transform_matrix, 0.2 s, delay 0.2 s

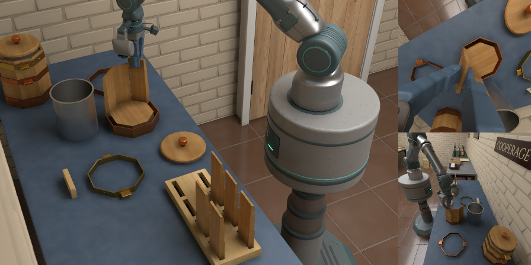R 566 -352 205, 1 1 -100, 43 90 2, 8. Base. Camera 607 1327 1247, -12 -77 -63, -99 16 -1
matrix: -0.903 0.429 0.014 0.566 0.429 0.903 0.010 -0.352 -0.008 0.015 -1.000 0.205; gripper: 0.008
base: 0.000 0.000 0.000

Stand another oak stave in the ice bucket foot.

matrix: -0.903 0.429 0.016 0.567 0.429 0.903 0.000 -0.351 -0.015 0.007 -1.000 0.182; gripper: 0.000
